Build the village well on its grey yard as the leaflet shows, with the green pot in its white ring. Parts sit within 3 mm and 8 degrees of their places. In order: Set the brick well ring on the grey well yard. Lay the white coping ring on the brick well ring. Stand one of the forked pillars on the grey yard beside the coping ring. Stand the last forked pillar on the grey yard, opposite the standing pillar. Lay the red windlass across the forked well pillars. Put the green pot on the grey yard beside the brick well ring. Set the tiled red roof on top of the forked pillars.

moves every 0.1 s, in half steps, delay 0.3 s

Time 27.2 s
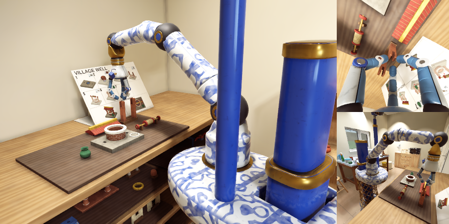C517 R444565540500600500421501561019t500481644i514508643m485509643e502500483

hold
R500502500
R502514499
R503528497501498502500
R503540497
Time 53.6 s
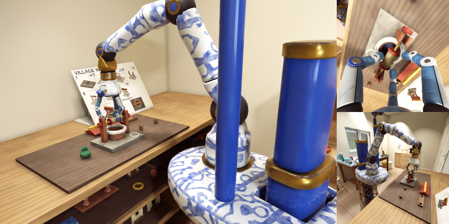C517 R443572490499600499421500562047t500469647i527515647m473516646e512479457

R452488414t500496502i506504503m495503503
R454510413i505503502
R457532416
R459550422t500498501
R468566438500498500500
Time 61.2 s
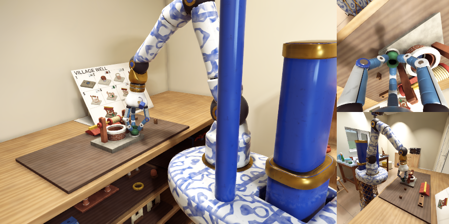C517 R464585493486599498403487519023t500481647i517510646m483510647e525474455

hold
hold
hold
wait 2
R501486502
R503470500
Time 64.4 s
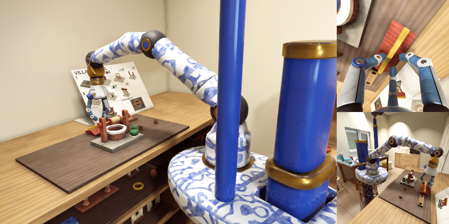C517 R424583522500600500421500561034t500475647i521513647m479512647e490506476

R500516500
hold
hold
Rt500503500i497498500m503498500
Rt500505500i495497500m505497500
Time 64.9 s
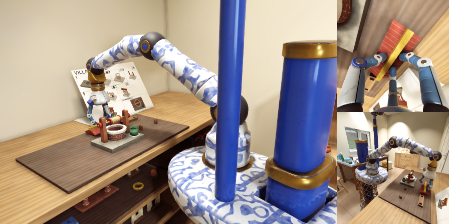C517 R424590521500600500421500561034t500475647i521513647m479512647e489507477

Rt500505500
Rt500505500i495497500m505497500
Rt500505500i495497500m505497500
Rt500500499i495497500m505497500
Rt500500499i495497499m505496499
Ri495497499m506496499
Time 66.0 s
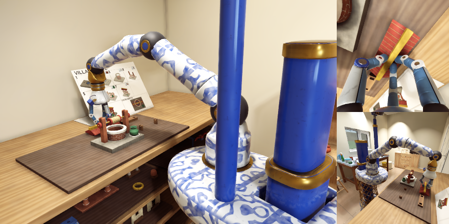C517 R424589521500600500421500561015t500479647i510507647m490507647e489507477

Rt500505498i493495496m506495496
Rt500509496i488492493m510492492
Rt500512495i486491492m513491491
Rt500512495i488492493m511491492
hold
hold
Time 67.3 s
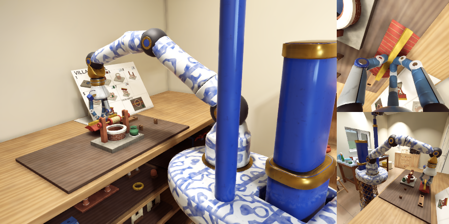C517 R425581520500600500421500561008t500479646i507505646m495505646e491503475

R548438427
R551452422
R551466424
R540488442i490492493m510492493
R525506462
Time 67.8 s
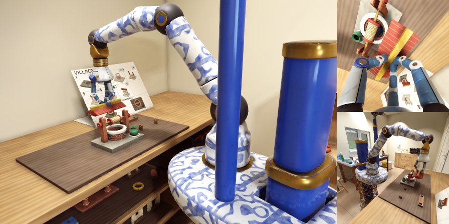C517 R435561504499600500421499561008t500479646i507505646m495505646e505485462

R511508482
hold
hold
hold
R502504499502500499500t500512495i490491493m509491494
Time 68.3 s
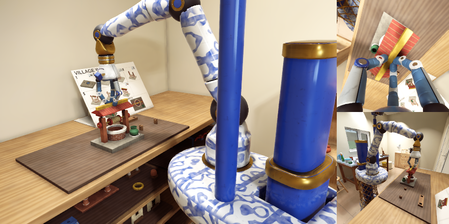C517 R444558490499600500421499561008t500479646i507505646m495505646e515477454

R503508497
R502510496
R500510500
R500510500
R500508500
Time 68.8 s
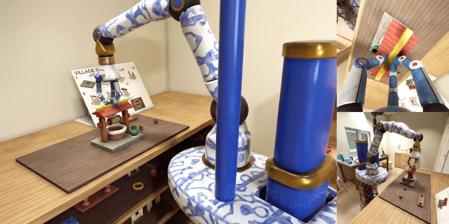C517 R444559490500600501421500561008t500479646i507504646m495504646e514477453

hold
Rt500511495i488493492m511492492
hold
hold
R500500500501498502500t500506498i494496497m506496497
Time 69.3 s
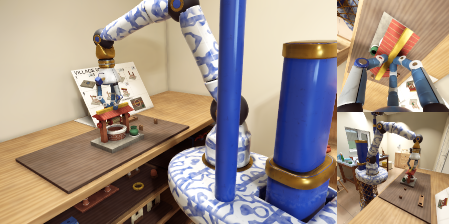C517 R444562490500600501421500561008t500479646i507504646m495504646e514477454

Rt500500501i500500501m500500501
R502500499500500500500t500499500i501500500m499500500
Rt500498499i501500499m499500499
Rt500498499i502501499m498501499
Rt500497500i503501500m497501500
Rt500494500i510505500m490505500
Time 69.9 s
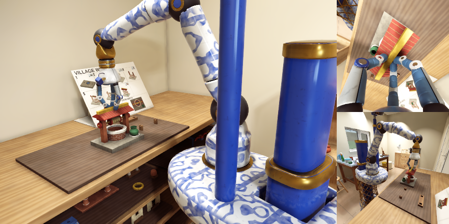C517 R444562489500600501421499561011t500477647i508505647m494505647e514477454

Rt500496500i510505500m488506500
Rt500499500i509505501
Rt500502500m494503501
Rt500504500m497501501
Rt500504500
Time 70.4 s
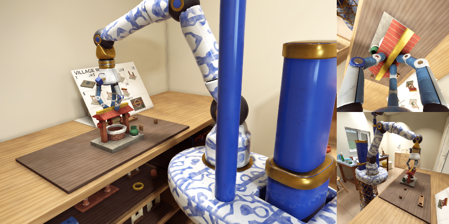C517 R444562489500600501421499561028t500472647i516510646m485510646e514477454

hold
hold
hold
R501484502
R501466502t500497500i503501500m497501500
R502448499t500492500i507504500m492504500
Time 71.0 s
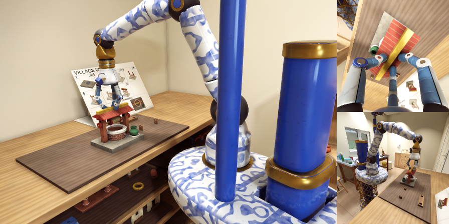C517 R444562489500600501421499561030t500477647i520512647m481512647e514477454

R506436495t500487500i512507500m488507500
R519434486t500484500i515509500m485509500
R532436475t500487500
R545450466
R553464460t500497500
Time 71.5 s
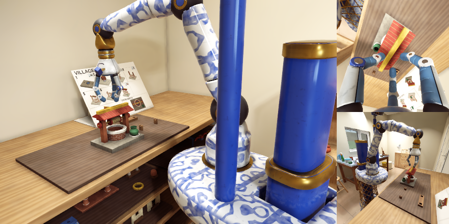C517 R445551489500600501421499561044t500470647i525515647m474515647e517476452

R545476466
R531484478m499500500
R515492490
hold
hold
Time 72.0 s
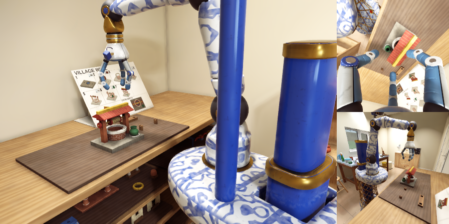C517 R456539480499600501420498561070t500457647i537521647m463521647e529471444

hold
hold
hold
hold
hold
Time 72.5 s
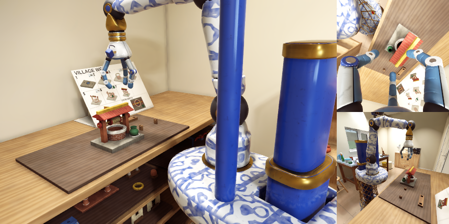C517 R458538479500600501420499561070t500457647i537521647m463521647e531470443

hold
hold
hold
hold
hold
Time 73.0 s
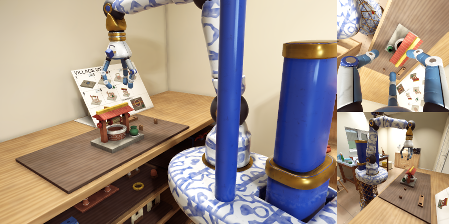C517 R458538479500600501421499561070t500457647i537521647m463521647e531470443

hold
hold
hold
hold
hold
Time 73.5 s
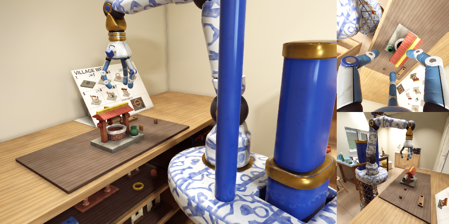C517 R458538479500600501421499561070t500457647i537521647m463521647e531470443

done
